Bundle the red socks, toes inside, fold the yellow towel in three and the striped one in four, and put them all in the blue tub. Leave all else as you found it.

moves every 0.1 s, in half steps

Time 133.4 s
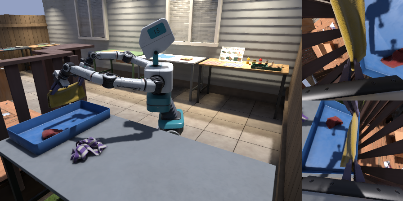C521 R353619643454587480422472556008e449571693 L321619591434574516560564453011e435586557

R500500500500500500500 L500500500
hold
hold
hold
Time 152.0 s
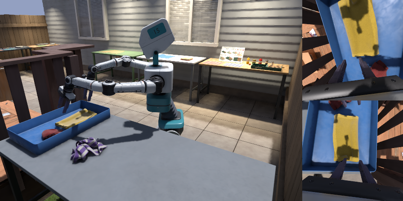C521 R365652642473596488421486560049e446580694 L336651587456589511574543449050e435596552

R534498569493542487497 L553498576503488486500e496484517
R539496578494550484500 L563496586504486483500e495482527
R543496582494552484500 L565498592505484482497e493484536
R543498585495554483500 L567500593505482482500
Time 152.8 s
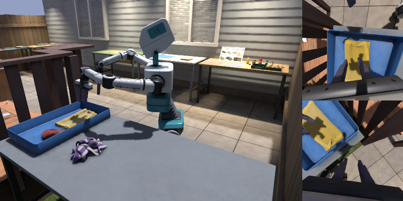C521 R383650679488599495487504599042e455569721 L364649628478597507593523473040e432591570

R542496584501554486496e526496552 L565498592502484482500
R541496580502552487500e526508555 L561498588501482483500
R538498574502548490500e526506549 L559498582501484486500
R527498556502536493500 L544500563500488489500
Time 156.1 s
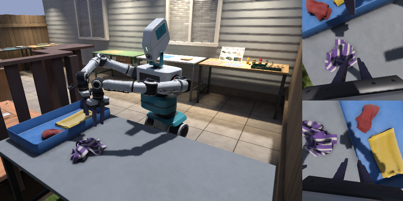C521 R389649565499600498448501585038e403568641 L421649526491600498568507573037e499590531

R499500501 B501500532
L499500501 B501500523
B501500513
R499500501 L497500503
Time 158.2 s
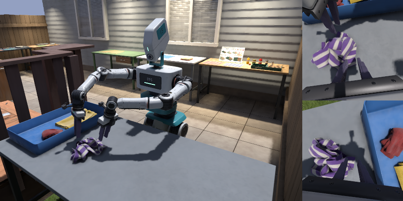C521 R383669527489598487442504581038e410588607 L426669520468594513550505586037e522606517

hold
R500500500
R499504499 L500502500
R496520498497500503500 L500520500499494499500
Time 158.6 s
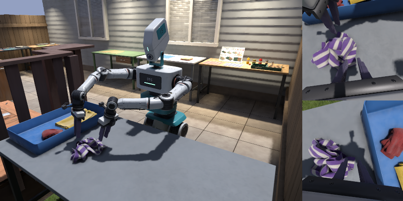C521 R383669527489598486442505581038e410588607 L426669520468594514550505586037e523606516

R494540497497500506500 L501542499499486499500
R494554497497500506500e493532501 L501556499500486500500
R499558496e497536497 L503558497500488500500
R499546499 L501546499
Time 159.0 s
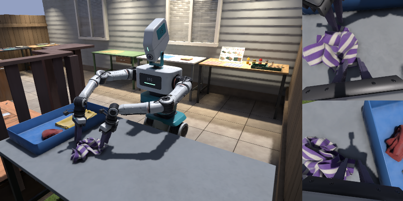C521 R382680527485598484442504581038e410594607 L426680519467594510542504591037e523611517

R501530499499500501481 L500528497500498500482
R503514494 L497514494
R507514490500500500462 L495512488500500500490
R513512482 L491512481500500500490
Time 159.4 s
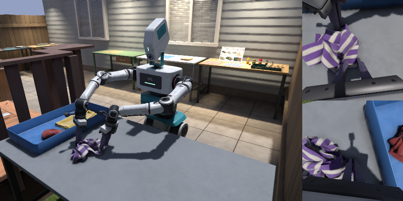C521 R383682525484597483442505581003e411595606 L425682518466594510541505591025e523613517

R509514489 L491512478500500500490
R506512492501500499500 L498510491500500497490
L499510493500500497490
L500510494501500499490
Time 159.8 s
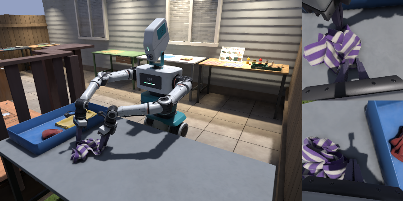C521 R383682524484597484442504581003e412596604 L424682516467594510541505591024e521613518

L500510497500500500490
L501510501501500499493
L503510500500500497494
L501510499500500497491
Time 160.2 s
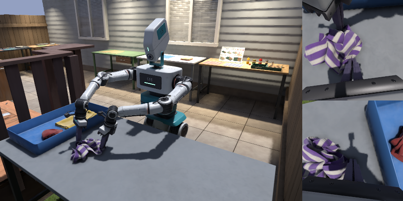C521 R384682524484597484442505581003e412596604 L424682516466594510541505591004e521613518

L503510500501500499495
hold
hold
hold
hold
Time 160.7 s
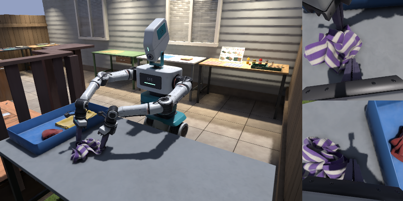C521 R384682524484597484442505581003e412596604 L424682516466594510540505591002e522613518

R506492497500502497500 L507492499499498490500
R509470498497506494500 L513468496498496483500
R509430495495514491500 L519430497494492473500
R513398493493518490500 L528400496490488466500
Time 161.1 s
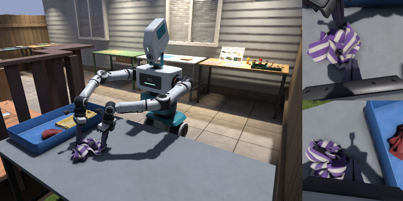C521 R385675523487598482447508584003e411592606 L427675515477597507538502593002e517606520

R519386491492520488500 L536386494489486467500
R522384485491520490500 L543386490490486477500
R526388481488520492500 L553388489490486495500
R531392480486520494500 L560392488490486509500
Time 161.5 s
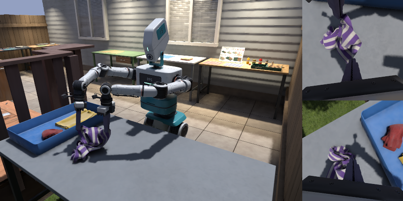C521 R390650520491597476461519590003e411579609 L436650513492600497528505596002e516591521

R532394482485520495500 L564394487491486519500
R532396479485520495500 L566396489491486522500
R534398477485520495500 L566396489492486524500
R534398477485520495500 L567396487493486525500
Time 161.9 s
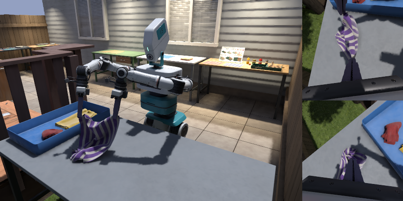C521 R397626515490594466476530592003e414568612 L450626511477596487516517597002e539581512

R532396479483518496500 L567398487493486525500
R532396479482518495500e527454508 L567398487492488524500
R535398479479514495500e523454514 L567398487491490522500
R536400477476510498500 L570398485488492519500
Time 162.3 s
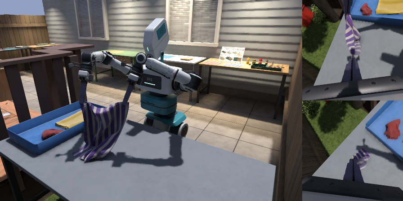C521 R404604511488589455489544589003e420559614 L465604508460589478503525597002e559575510

R536400477473506497500 L571400483485494519500
R535400479470504497500 L573400482484494518500
R535400479470502497500 L574400483482494516500
R538400479470502497500 L573402485482494516500e561482520
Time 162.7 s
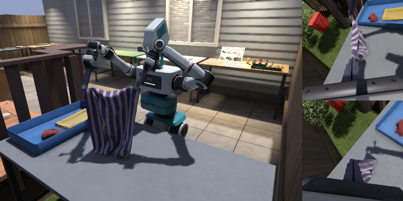C521 R412581506488577438493562578003e422551620 L482581504450579466494536593002e575572513

R536404480472504499500 L569406483484494515500e557484521
R532412482473502500500 L564412484487496515500
R523434484480502499500 L549434488490496512500
R515458489487502498500 L532458490493496507500
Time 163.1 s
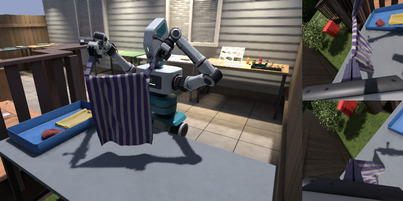C521 R420563502487565425495575566003e425546623 L495563501442569457487544589002e585569517

R506480495 L513480493494498503500
R499494499497500500500 L504494499
hold
hold
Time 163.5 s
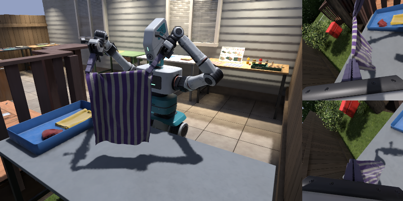C521 R421560501487563423496577563003e426545623 L497560500442567454485547587002e586569517

hold
hold
hold
hold
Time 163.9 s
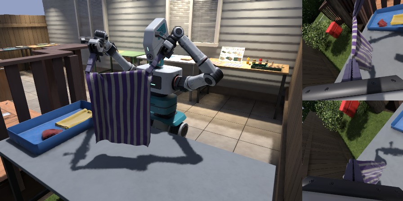C521 R421560501488563423496577563003e426545623 L497560500442567454485547587002e586569517

hold
hold
hold
hold
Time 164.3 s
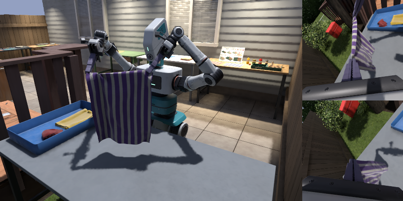C521 R421560501488563423496577563003e426545623 L497560500442567454485547587002e586569517

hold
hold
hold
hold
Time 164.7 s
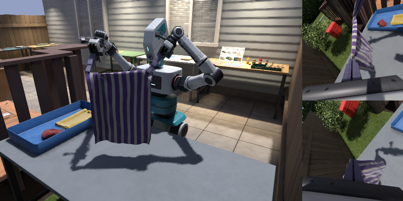C521 R421560501488563423496577563003e426546623 L497560500442567454485547587002e586569517

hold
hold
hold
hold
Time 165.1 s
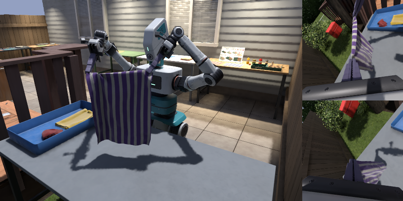C521 R421560501488563423496577563003e426546623 L497560500442567454485547587002e586569517

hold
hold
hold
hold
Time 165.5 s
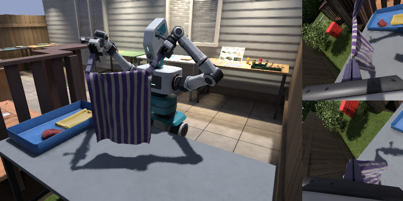C521 R421560501488563423496577563003e425546623 L497560500442567454485547587002e586569517

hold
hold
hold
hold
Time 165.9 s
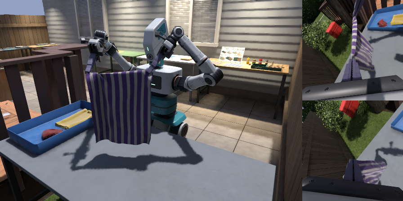C521 R421560501488563423496577563003e425546623 L497560500442567454485547587002e586569517

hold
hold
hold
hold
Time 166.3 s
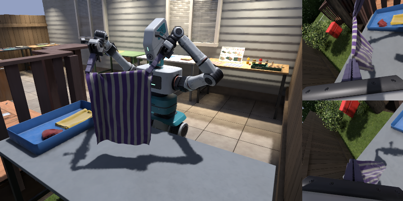C521 R421560501488563423496577563003e425546623 L497560500442567454485547587002e586569517

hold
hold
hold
R497516508504500502500 L501516507503500497500
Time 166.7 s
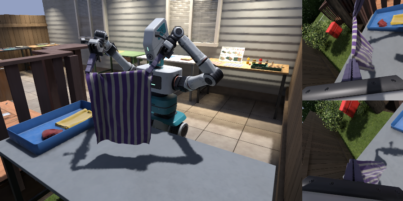C521 R421560501488563423496577563003e425546623 L497560500442567454485547587002e586569517

R498534518508500500500 L499534517507500496500
R497558532514502498500 L500556533512502492500
R498574548521502497500 L501572548517504489500
R500578565523500498500 L502574564526506490500
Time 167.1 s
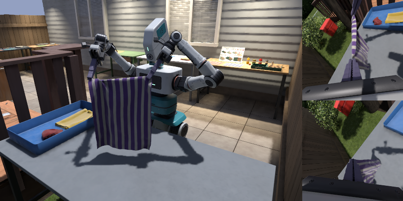C521 R421571508488570430497571571003e422546627 L497571507445574461489540591002e587572516

R501572581523500498500e477494551 L501568578533508491500
R502562591520500498500 L500560589537510493500
R502556596517500498500 L502554593537510493500
R499560596517502498500 L502556593533508486500e492500497
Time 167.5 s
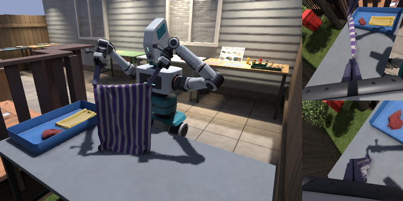C521 R421585527489579439497561579003e416545640 L497585526447584485497516599002e588576515

R499564593520502498500 L500560592524506476500
R500570589523500498500 L499566588513502467500
R501574586523500495500 L501570584506500459500
R501574586523500495500 L502572582503500456500
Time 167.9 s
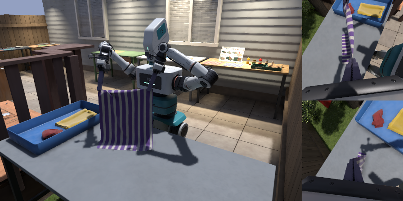C521 R421597544489586450498551586003e411547652 L497598543465593496500505600002e576570514

R502572585523500495500 L502572582503500456500
R501572584523500495500e487512533 L502572582503500456500e392466512
R502572582521500497500 L501570581503500456500e387474519
R501570581520500498500 L501568578503500459500e384486525
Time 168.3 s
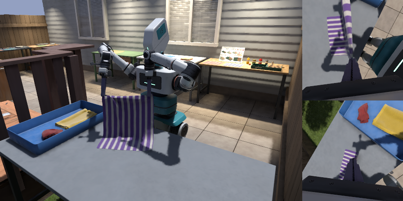C521 R422615564492594465500535594003e407551660 L498616563502600497501503600002e552562517

R500564574520500498500 L500562574503500462500e391498527
R501548554517500498500e482524513 L500548557504500472500e418504523
R501530534511500498500e480528505 L501532537504500483500
R501514516e489518502 L501514516502500493500
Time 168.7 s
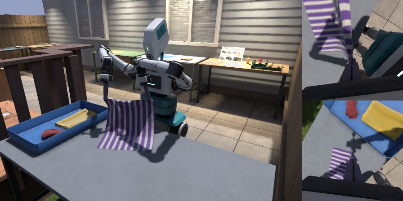C521 R422626577494597476500524597003e404556664 L498627576525597499501501600002e533562522

Re497504500 L501504504500500497500
R500500500
hold
R500500500
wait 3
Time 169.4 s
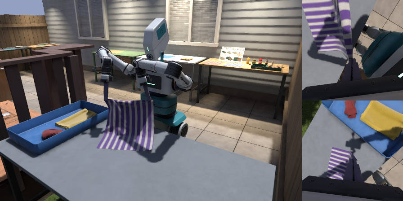C521 R422627577494597477501523597003e403557665 L498627576526597499501501600002e532563522

hold
R500500500501500501500
R500502494504502499500 L500502492501502504500
R503508486509504498500 L502508476501504510500
R505518471517506495500 L506518454503506519500
